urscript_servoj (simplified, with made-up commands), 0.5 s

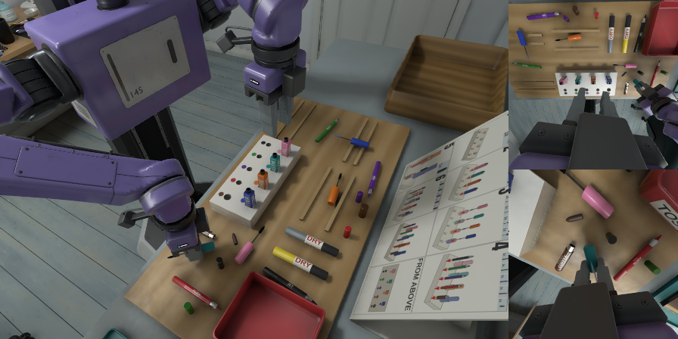R joints 129 42 38 116 -53 -68 18, 450 -201 41, 0 2 -100, 83 -56 -1, 17. L joints 127 15 70 82 -20 -106 93, 494 16 253, 0 0 -100, 0 -100 0, 30. Torso joints 658. Base. Camera 773 -312 610, -49 46 -74, 74 67 -7
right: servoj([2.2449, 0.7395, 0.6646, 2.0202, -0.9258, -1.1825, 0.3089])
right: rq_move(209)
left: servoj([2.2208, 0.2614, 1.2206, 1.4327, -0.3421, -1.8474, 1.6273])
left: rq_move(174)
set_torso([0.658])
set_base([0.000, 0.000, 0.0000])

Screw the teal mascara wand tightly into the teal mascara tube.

right: servoj([2.0843, 0.9793, 1.0228, 1.9608, -0.5401, -1.0318, -0.3108])
right: rq_move(255)
left: servoj([2.2224, 0.2614, 1.2211, 1.4308, -0.3392, -1.8505, 1.6275])
set_torso([0.657])
